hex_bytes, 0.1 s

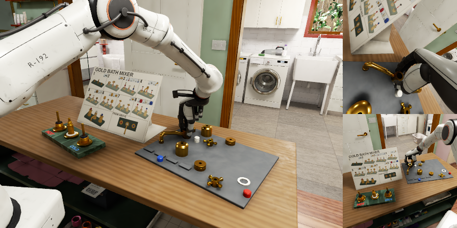R 77 420 885, 0 100 0, -24 0 97, 27, tips 21 42 176, 34 91 178, 8 90 177, -14 57 90, -30 56 80. Base. Camera 464, 1 36 93, 100 -2 0

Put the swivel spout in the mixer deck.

7FF8047C5800800800E9B8098177F57FF7F27F98008008007FA8007EF800800800800800800
